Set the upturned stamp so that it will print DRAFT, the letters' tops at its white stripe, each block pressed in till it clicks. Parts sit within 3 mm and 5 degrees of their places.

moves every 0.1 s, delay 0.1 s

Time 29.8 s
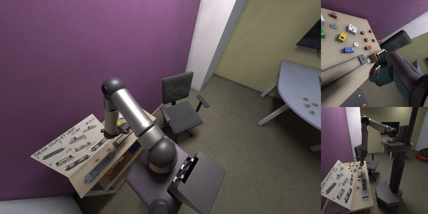C553 R428719344516599497522500598011t515528624i515561626m506545562r490542556l478541551e447587336

R515499519507537514500
R515500518509536513500
R514500518510536512500
R513500517512536511500
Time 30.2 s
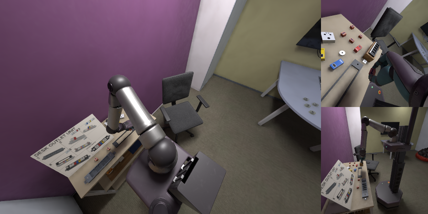C553 R431719350499600501561500580011t516528624i515562626m506545562r490543556l478542551e452587340

R513499517512536509500e506509508
R513499517513536508500
R512500517514537507500
R512500517515537505500
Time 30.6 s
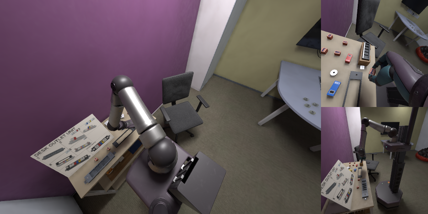C553 R435719357491598517588500548011t516528624i515562626m506545562r490543556l478542551e454590342

R511501516516537504500
R510500516516536502500
R510501516516536501500t500514497
R509500517515536499500
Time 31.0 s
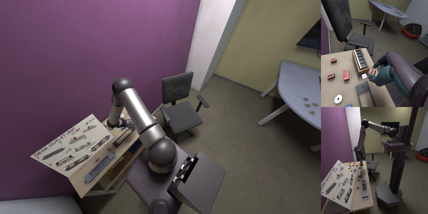C553 R439719363498593537600499507011t516528624i515562626m506545562r490543556l478542551e453594343

R509501517515535497500
R508500517514533496500
R507501515513530495500
R506501513511526496500
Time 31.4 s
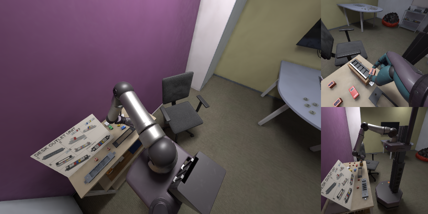C553 R443719369518585550594499467011t515528625i515562626m506545562r490543556l478542551e451602344

R505501510508522496500
R504503508506516497500
R503505506504511498500
R502507503502506498500
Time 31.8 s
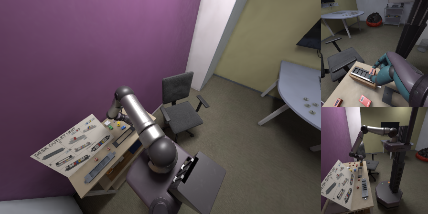C553 R445719374536578551582500442011t515528625i515562626m506545562r490543556l478542551e450609345

R501506502501503499500
R501505500
hold
hold
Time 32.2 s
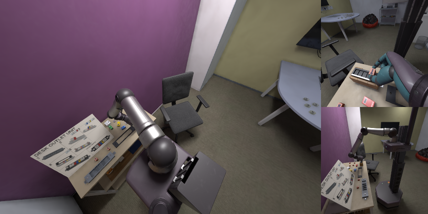C553 R445721375540577550578500438011t515528625i515562626m506545562r490543556l478542551e450614345

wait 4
R502500500
R502501501
R504504503
R505506504500499500500
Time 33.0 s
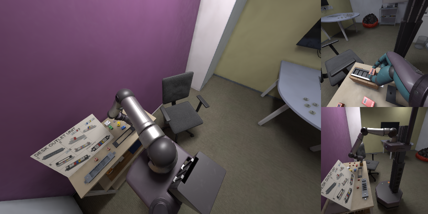C553 R445722375540577550578500438011t515528625i515562626m506545562r490543556l478542551e450614345

R506508505
R506508506500498500500
R505506505
R504504503
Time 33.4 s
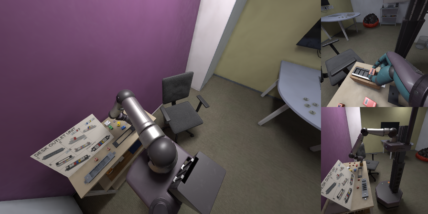C553 R447724376540577551579500439011t515528625i515562626m506545562r490543556l478542551e450616345

hold
hold
hold
hold
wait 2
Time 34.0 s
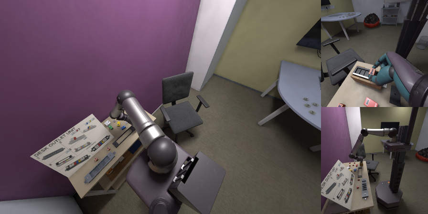C553 R448725377539577551580500439011t515528625i515562626m506545562r490543556l478542551e450617345

R500504498506500495500
R499508497511500490500
R498510496511500491500
R499508498
R500504498503500498500
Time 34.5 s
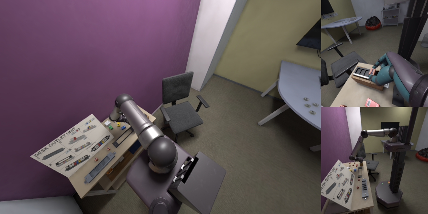C553 R447727377545569557579498439011t515528625i515562626m506545562r490543556l478542551e446623342

R500502499
R500502499498500501500
R501503500496500503500
R503503502493500506500
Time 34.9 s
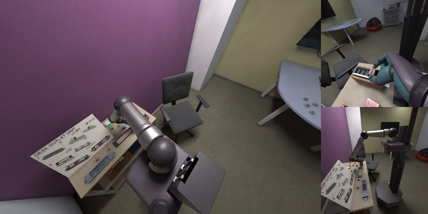C553 R447728377546567558579498439011t515528625i515562626m506545562r490543556l478542551e445625341

R504503502492500507500
R503503502493500506500
hold
hold
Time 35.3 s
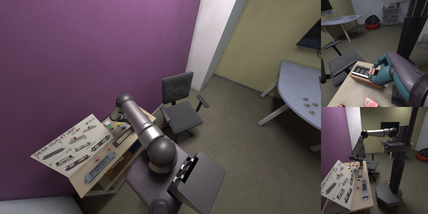C553 R447729377542573553579499439011t516528625i515561626m506545562r490543556l478542551e448622344

hold
R501500500498500501500t498514496
R502496500498500502500
R502490500
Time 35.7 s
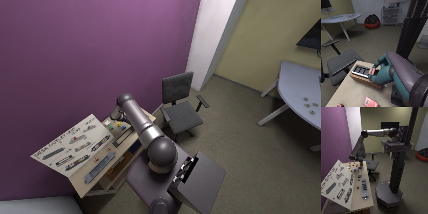C553 R447729377541575552579499439011t516528625i515561626m506545562r490543556l478542551e449622345

R502485500
R501483500
R501485499
Rt503514496i503485495
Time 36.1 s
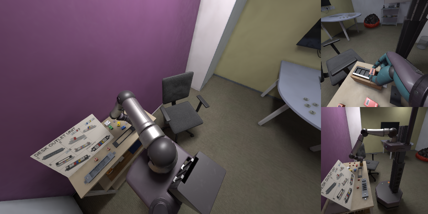C553 R448725377540576551579499439011t513528624i515562626m506545562r490543556l478542551e450617345

R501495499
hold
hold
R501499500
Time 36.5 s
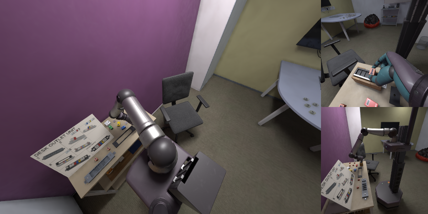C553 R448723377540576551579499439011t515528624i516561626m506545562r490543556l478542551e451615346

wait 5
R500502499505503498500
R499506498510505496500
R499512497511505495500
R499515497509503495500
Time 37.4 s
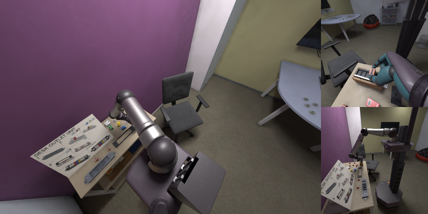C553 R448723377543573553578500437011t515528624i516561626m506545562r490543556l478542551e449617345

R501514499
R501510499
R501506499t503514496i501486495
R500503499
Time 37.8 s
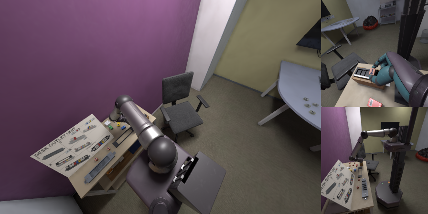C553 R448728377547567557576502435011t515528624i516561626m506545562r490543556l478542551e446624342

R500502499499500501500
R501502500496500503500
R502503501493500505500
R503503503492500507500
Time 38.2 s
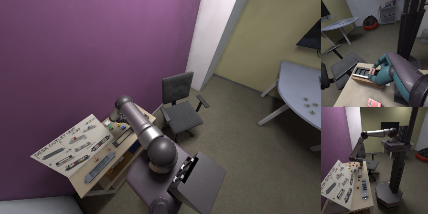C553 R447729377547568557576502435011t517528624i515561626m506545562r490543556l478542551e447624342

R502502502494500506500
R501502501496500504500
hold
hold
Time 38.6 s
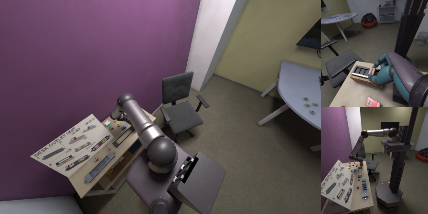C553 R447729378543574552576502435011t517528624i515561626m506545562r490543556l478542551e449622345

hold
R501499499499500501500t499514497
R501495500498500502500
R501490500
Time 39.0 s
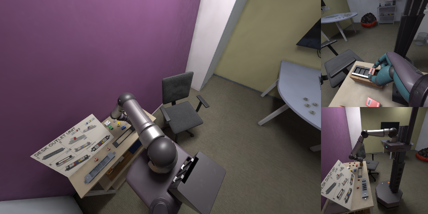C553 R448729378542575551576501435011t516528624i515561626m506545562r490543556l478542551e450622345

R501485500
R502483499
R502485499
hold
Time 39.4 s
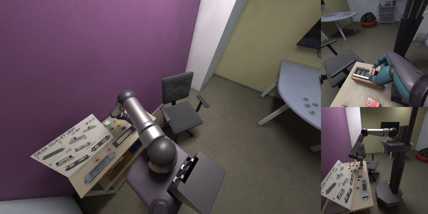C553 R448724377541576550576502435011t515528625i515561626m506545562r490543556l478542551e451617346

hold
hold
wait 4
R500502499505498495500
R499505498510496490500
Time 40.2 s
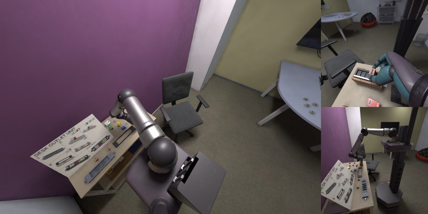C553 R448723377541576550576502435011t515528625i515561626m506545562r490543556l478542551e452615346

R499511497511496489500
R499515497509497492500
R501514499506499496500
R501511499
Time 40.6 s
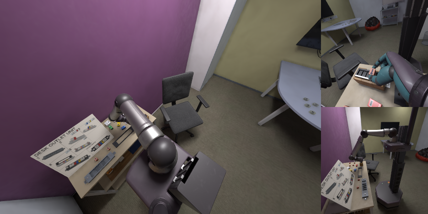C553 R448726377547566559578500438011t515528625i515561626m506545562r490543556l478542551e446622342

hold
R500503498500500500500
R500502499498500501500
R501503500496500503500
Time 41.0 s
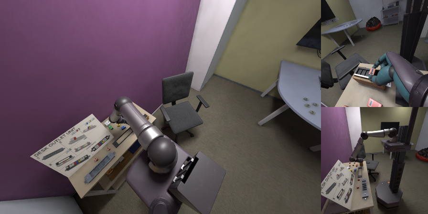C553 R448728377548564561578500438011t515528625i515561626m506545562r490543556l478542551e445626341

R502503502493500505500
R503503502492500507500
R502503502493500506500
hold
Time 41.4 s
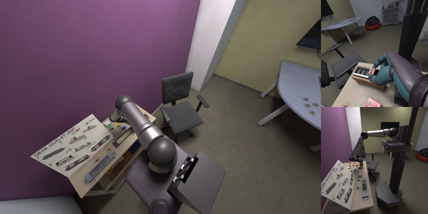C553 R448729378545569557578500438011t517528625i515561626m506545562r490543556l478542551e447624343

hold
hold
R501499499498500501500
R501495499498500502500
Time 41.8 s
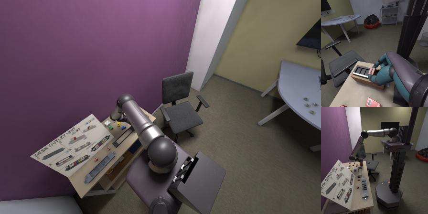C553 R448729378543572554578500438011t517528625i515561626m506545562r490543556l478542551e448623344

R501490499498500502500
R501485500
R501483500
R501485500
